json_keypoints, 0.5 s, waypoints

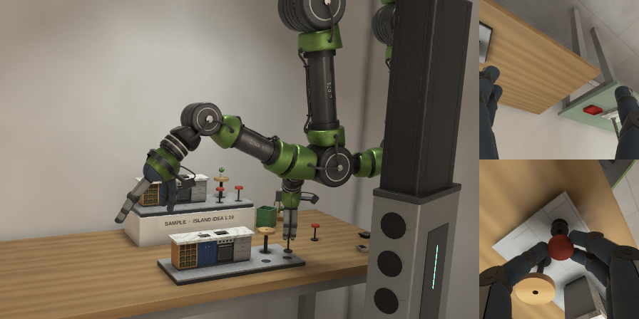R 287 -26 96, 0 0 -100, -65 76 0, 21, tips 0 -19 145, 12 19 146, -12 19 146. L 262 541 273, 40 7 -91, -17 98 0, 126, tips 0 75 145, 12 -74 147, -12 -74 147. Base. Camera -629 1223 580, 66 -73 -17, -73 -68 4
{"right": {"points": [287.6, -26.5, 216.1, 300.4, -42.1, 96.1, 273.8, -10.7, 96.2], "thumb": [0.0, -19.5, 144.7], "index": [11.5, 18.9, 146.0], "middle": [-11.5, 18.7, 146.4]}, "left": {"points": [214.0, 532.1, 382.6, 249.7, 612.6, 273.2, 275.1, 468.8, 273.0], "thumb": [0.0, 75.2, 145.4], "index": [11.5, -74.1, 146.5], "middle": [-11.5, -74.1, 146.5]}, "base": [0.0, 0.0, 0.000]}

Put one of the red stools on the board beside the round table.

{"right": {"points": [287.5, -28.2, 195.2, 295.6, -37.3, 75.1, 278.4, -17.0, 75.4], "thumb": [0.0, -10.1, 141.7], "index": [11.5, 11.4, 143.8], "middle": [-11.5, 10.5, 143.8]}, "left": {"points": [214.3, 532.2, 382.5, 250.0, 612.7, 273.1, 275.4, 468.8, 272.9]}, "base": [-0.3, -0.1, 0.000]}
